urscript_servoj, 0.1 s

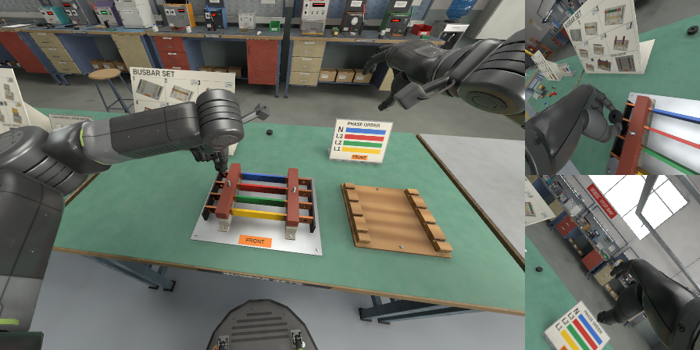R joints 110 74 -78 123 -129 59 -138, 527 -300 321, 63 -10 -77, 76 24 60, 79, tips 15 0 125, 24 94 125, 7 94 125, -10 40 66, -22 39 59. L joints 97 25 -80 111 60 -115 110, 475 91 139, 1 0 -100, -82 -57 -1, 13, tips 15 -28 124, 16 -67 125, 7 -45 63, -10 -43 56, -22 -41 51. Torso joints 244. Base. Camera 117 -7 482, 68 -4 -74, -6 -100 0
servoj([1.9267, 1.2885, -1.3623, 2.1461, -2.2570, 1.0353, -2.4055]) # right
rq_move(46) # right
set_thumb([0.015, 0.000, 0.125]) # right
set_index([0.024, 0.094, 0.125]) # right
set_middle([0.007, 0.094, 0.125]) # right
set_ring([-0.010, 0.040, 0.066]) # right
set_little([-0.022, 0.039, 0.059]) # right
servoj([1.6887, 0.4321, -1.4029, 1.9349, 1.0455, -2.0152, 1.9257]) # left
rq_move(220) # left
set_thumb([0.015, -0.028, 0.124]) # left
set_index([0.016, -0.067, 0.125]) # left
set_middle([0.007, -0.045, 0.063]) # left
set_ring([-0.010, -0.043, 0.056]) # left
set_little([-0.022, -0.041, 0.051]) # left
set_torso([0.244])
set_base([0.000, 0.000, 0.0000])

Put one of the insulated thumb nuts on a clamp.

servoj([1.9248, 1.2858, -1.3638, 2.1460, -2.2603, 1.0353, -2.4029]) # right
set_little([-0.021, 0.039, 0.059]) # right
servoj([1.7792, 0.3675, -1.5387, 1.9365, 1.1698, -1.9843, 2.1304]) # left
rq_move(255) # left
set_thumb([0.016, -0.040, 0.121]) # left
set_index([0.017, -0.054, 0.122]) # left
set_little([-0.021, -0.041, 0.052]) # left
set_base([0.000, 0.000, 0.0001])
